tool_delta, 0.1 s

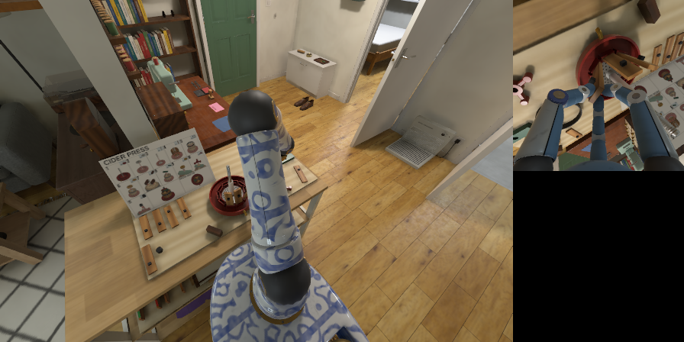R -8 680 524, -42 91 2, -87 -41 28, 11, tips 0 -14 147, 11 7 146, -12 7 147. Base. Camera 853, 0 75 66, 100 0 0

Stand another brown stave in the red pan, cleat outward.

R498505501507499501489t500513494i499492497m502491497 B500500500
